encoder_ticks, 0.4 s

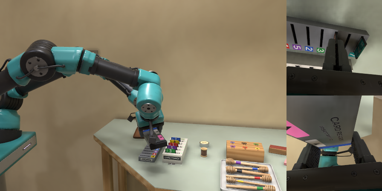R joints -6 56 58 20 67 -109, 775 -111 953, -3 63 -78, -96 -24 -16, 61. L joints -15 64 65 -23 58 17, 779 70 851, 1 0 -100, 21 98 0, 2. Camera 818 -1135 1298, -6 98 -20, 100 6 -2
1980,2687,2703,2280,2812,803,61,1873,2782,2791,1785,2703,2243,2

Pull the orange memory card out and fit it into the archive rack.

1980,2687,2703,2279,2812,803,52,1877,2790,2795,1781,2690,2247,0
